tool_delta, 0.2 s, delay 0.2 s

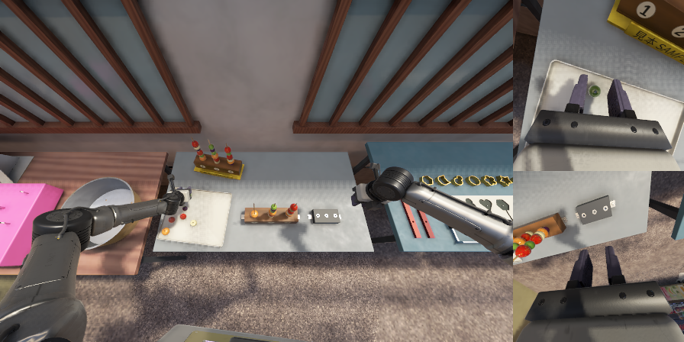R 381 622 177, 0 100 0, 99 0 -10, 24. L -378 866 302, -3 78 62, 100 0 5, 35. Base. Head 6 64. Camera 941, 0 90 43, 100 0 0

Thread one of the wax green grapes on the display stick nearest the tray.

R500500500500500500500 L496499505500500500500 B500500500 E500500
